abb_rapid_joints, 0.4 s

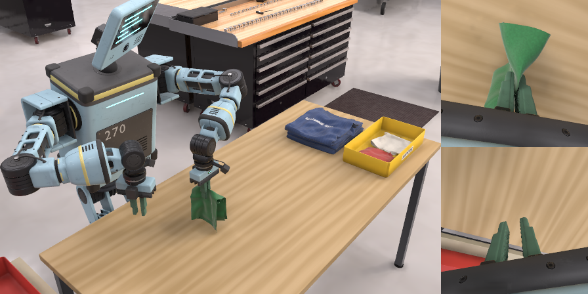R joints 102 47 -88 108 -88 93 -59, 437 -224 241, -1 0 -100, 86 51 -1, 18. L joints 108 21 -113 99 -87 69 81, 435 73 139, 1 0 -100, 7 -100 0, 5. Torso joints 505. Base. Camera 1406 -871 1138, -59 63 -51, 74 68 -2
T_ROB_R: MoveAbsJ [101.8,47.4,-87.6,108.2,-87.9,93.1,-59.5], vmax, fine, tool0;
T_ROB_R: g_MoveTo 17.9;
T_ROB_L: MoveAbsJ [108.0,20.9,-113.0,99.2,-86.8,68.8,80.5], vmax, fine, tool0;
T_ROB_L: g_MoveTo 4.5;
Set_torso [504.7];
Set_base [0.0,0.0,0.0];

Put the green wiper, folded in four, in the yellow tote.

T_ROB_R: MoveAbsJ [101.9,47.5,-87.6,108.3,-87.9,93.1,-59.5], vmax, fine, tool0;
T_ROB_L: MoveAbsJ [113.6,22.3,-110.2,100.2,-80.8,73.3,78.1], vmax, fine, tool0;
T_ROB_L: g_MoveTo 5.6;
Set_base [-0.1,0.2,0.0];
